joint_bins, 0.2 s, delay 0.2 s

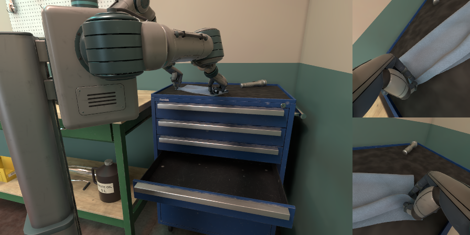R joints 92 -17 75 43 -97 -57 110, 647 258 402, 7 46 -89, 98 -18 -1, 3, tips 16 32 121, 16 66 123, 7 35 85, -8 31 77, -18 32 69. L joints 138 14 -36 94 81 -28 -71, 555 499 402, 0 -1 -100, -96 -29 0, 0, tips 16 -41 120, 16 -58 121, 7 -33 76, -8 -29 69, -17 -31 61. Torso joints 832. Camera -15 -597 606, 43 85 -30, 89 -46 -2

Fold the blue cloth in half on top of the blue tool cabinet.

128 128 128 128 128 128 128 0 129 132 125 129 123 125 128 128 127 128 128 127 129 128 126 128 128 128 128 128 128 128 0 128 124 126 128 131 126 128 128 126 128 128 127 128 128 126 128
